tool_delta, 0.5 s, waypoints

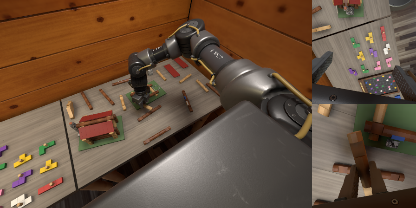R -80 628 436, 0 100 -1, 49 1 87, 20. L -497 237 158, 0 100 0, 0 0 -100, 110. Base. Camera 1501, 0 82 57, 100 0 0

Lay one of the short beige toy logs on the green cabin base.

R585551508499501545493 L500500500 B500500500
